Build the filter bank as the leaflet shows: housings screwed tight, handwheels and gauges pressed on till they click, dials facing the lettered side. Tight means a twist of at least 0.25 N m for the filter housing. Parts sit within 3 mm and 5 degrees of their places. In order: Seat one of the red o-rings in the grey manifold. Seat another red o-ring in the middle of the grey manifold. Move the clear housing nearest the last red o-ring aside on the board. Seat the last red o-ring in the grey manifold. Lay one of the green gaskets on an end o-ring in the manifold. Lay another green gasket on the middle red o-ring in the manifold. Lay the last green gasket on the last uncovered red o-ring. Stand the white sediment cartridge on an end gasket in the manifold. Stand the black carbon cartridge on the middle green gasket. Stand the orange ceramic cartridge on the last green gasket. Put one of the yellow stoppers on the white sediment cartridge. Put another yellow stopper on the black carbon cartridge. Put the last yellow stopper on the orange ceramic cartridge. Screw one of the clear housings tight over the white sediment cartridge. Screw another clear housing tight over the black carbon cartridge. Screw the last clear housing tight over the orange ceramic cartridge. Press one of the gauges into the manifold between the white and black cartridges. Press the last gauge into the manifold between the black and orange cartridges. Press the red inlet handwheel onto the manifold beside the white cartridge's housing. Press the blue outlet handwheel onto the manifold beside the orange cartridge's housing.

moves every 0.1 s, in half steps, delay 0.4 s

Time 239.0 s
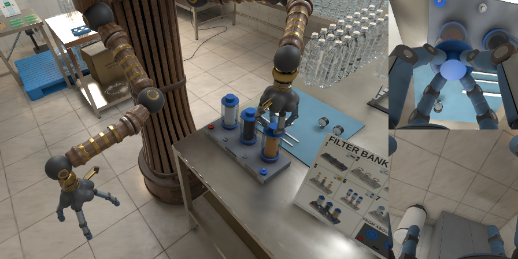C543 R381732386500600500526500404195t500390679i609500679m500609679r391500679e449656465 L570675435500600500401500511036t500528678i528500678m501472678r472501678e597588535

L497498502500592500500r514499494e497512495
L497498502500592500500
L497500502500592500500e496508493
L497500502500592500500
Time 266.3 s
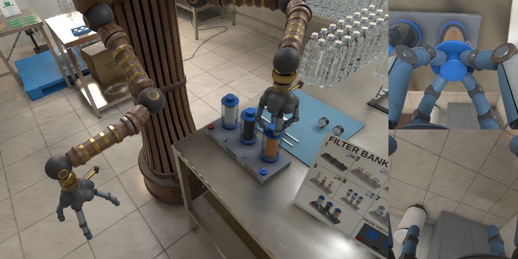C543 R381732386500600500526500404195t500390679i609500679m500609679r391500679e449656465 L570676435500600500598500480036t500528677i527499677m498472678r471503678e598595535

L495496503500524500500i485512492m512516492r516485491
L497498502500492500500i485514492m514516492r516483491
Li485515492r516482491
hold
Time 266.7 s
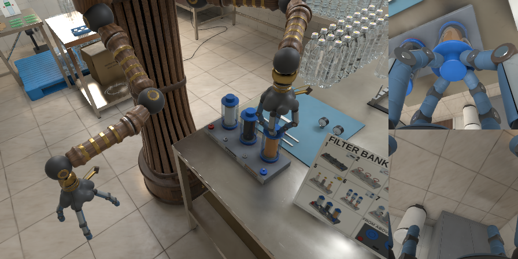C543 R381732386500600500526500404195t500390679i609500679m500609679r391500679e449657465 L570677435500600500584500446036t500527677i527494677m493472677r473508677e598595535

Li483515492m513516492r515484492
hold
Lt500495498i491504497m504508497r508496497
L498498504500502500500t500499500i500499500m499500500r500501500
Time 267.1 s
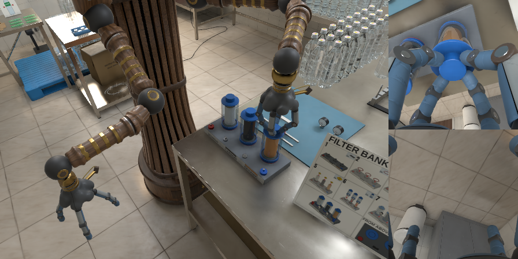C543 R380732386500600500526500404195t500390679i609500679m500609679r391500679e449657465 L570677434500600500586500448036t500528677i528496677m496472678r474505677e598595535

Lt500501500i501500500m500499500r499500500
Lt500501500i502500500m501498500r499499500
L498488504t500502499m501498499r498499499
L499470503t500502500i503501500m501497500r498499500
L510454505t500502499i502501500r498499499e499478503
L527444513t500502500i502502500m501497500r496498500e505472511
L553462523502488499500t500503501i503503501m502497501r496496501e510482520
L579498531506466494500m503497501r496496502e510496520
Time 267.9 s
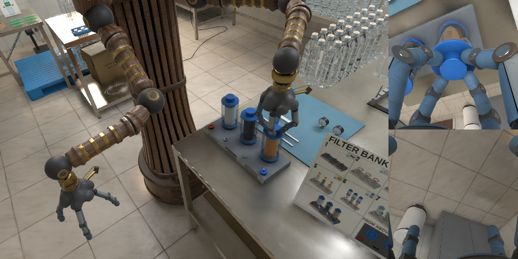C543 R380732386500600500526500404195t500390679i609500679m500609679r391500679e449657465 L570676435500600500585500448041t500531678i530495677m496470678r471506678e598595535

L595530534507452493500t500502501i503502501r497497501e510512515
L601544536507454493500m502498501r498498501e510522515
L603550539507458493500e509522514
L601548540506460494500t500501500m501499500e509526514
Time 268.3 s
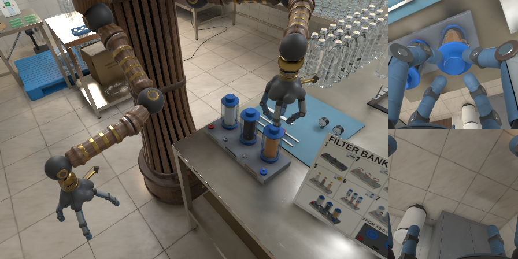C543 R380732386500600500526500404195t500390679i609500679m500609679r391500679e449657465 L576666437501600500587499451047t500533678i533497678m497467678r467504677e600589539

L600546541506460494500e505526508
L601548540506460491500e501528502
L602546537506460491500i500501500e498532494
L602546537505460492500e496534490
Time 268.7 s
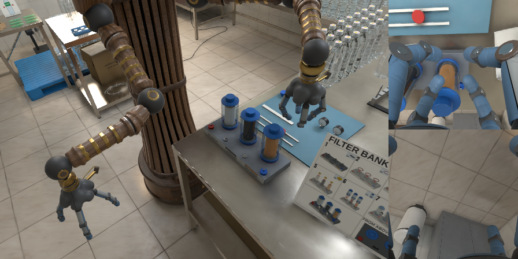C543 R380732386500600500526500404195t500390679i609500679m500609679r391500679e449657465 L599675445504600507599497483051t500535679i535499678m500465679r464501679e603592545

L600548538505460492500e493536481
L600548538506460491500e485540469
L594546535506460491500e479542459
L587542532506460491500e470544453
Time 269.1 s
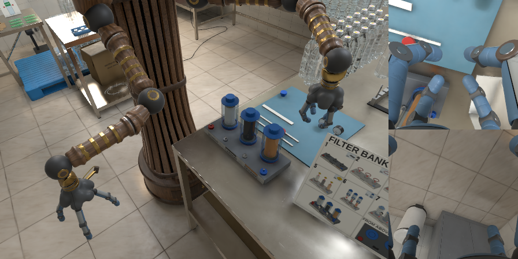C543 R380732386500600500526500404195t500390679i609500679m500609679r391500679e449657465 L622686454505599513599493514052t500536679i535499678m500465679r464500679e605598547

L567540526505470492500e468544447
L537536517
L513524509501498497500
R497500502 L499508503
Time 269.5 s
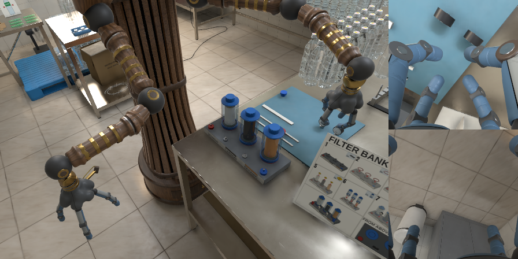C543 R381732386500600500526500404195t500390679i609500679m500609679r391500679e449657465 L644697462504598520589488544052t500536679i535500678m500464679r464500679e603605544

L496500500
hold
hold
L496496500
